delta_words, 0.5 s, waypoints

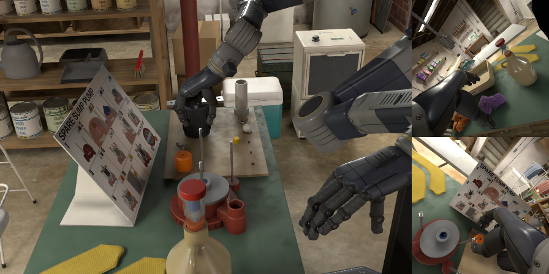R -47 561 1028, 0 100 0, -100 0 8, 41, tips 15 18 124, 24 75 125, 6 75 125, -10 41 66, -21 39 60. L 180 478 533, -24 96 -13, 95 26 17, 96, tips 15 12 123, 21 -106 124, 4 -106 125, -13 -107 122, -28 -104 102. Base. Camera 789, -2 51 86, 100 5 0

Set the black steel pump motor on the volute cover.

R left 9 down 1 away 129 ccw 4 close 12t500509499i500494499m500494499r500500498l500500499 L up 1 away 1 tipaway 0 B500500500
